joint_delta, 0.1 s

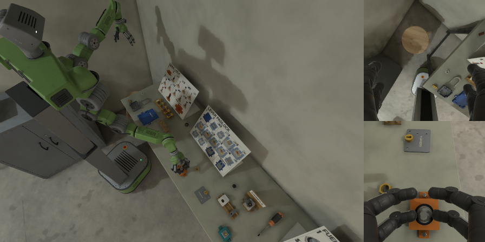R joints 68 -30 74 37 -12 -63 158, 169 -675 70, -19 -59 -79, -95 30 0, 14, tips 18 -17 131, 18 13 131, -18 19 130, -18 -19 130. L joints 8 57 45 12 119 149 -141, 671 279 404, 0 1 -100, 31 -95 0, 126, tips 18 74 147, 18 -74 147, -18 -74 147, -18 74 147. Torso joints 826. Base. Camera -105 -870 1213, 43 32 -84, 59 -81 -1

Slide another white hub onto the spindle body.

R500500500500500500500518t500493500i500511499m500504501r500497501 B500500500
